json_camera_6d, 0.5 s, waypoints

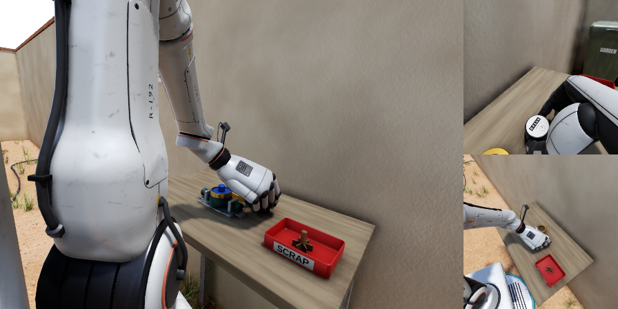R 91 143 678, 23 71 66, 87 16 -47, 27, tips 21 32 176, 21 99 178, 9 61 100, -14 57 90, -30 56 81. Camera 1099, 6 -97 -22
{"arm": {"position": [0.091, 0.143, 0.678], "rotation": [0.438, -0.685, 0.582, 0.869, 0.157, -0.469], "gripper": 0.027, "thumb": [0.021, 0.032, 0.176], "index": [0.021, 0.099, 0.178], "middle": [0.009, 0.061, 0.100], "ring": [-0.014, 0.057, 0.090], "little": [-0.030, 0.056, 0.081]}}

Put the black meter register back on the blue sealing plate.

{"arm": {"position": [0.062, 0.064, 0.664], "rotation": [0.413, -0.692, 0.592, 0.887, 0.158, -0.434], "gripper": 0.012, "thumb": [0.022, 0.047, 0.173], "index": [0.023, 0.084, 0.175], "middle": [0.009, 0.062, 0.093], "ring": [-0.015, 0.058, 0.083], "little": [-0.030, 0.057, 0.075]}}
